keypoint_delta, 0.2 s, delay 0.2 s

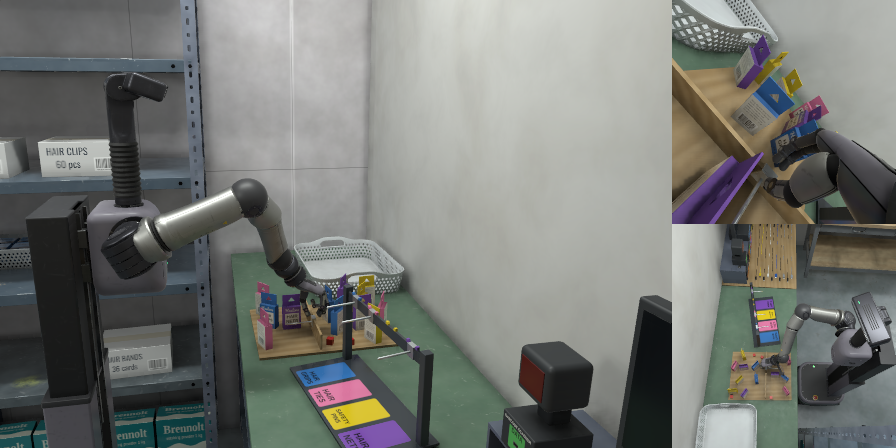R -58 651 1467, 0 100 0, 97 0 23, 18, tips 13 24 104, 20 55 105, 6 55 106, -8 34 55. Base. Camera 721, 0 26 97, 100 -1 0

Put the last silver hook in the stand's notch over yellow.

R500512500495500498503500500t500500500i500499500m500499500r500500500
